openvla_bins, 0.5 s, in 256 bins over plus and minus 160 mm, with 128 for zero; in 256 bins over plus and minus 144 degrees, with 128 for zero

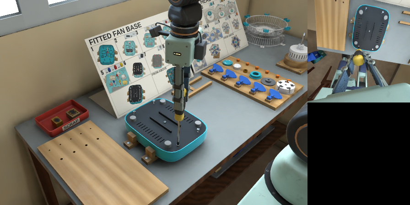R 72 -11 780, 2 80 59, 37 -56 74, 31. Base. Camera 1469, -1 -81 -59

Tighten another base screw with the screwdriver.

128 128 128 128 136 134 41 128 128 128
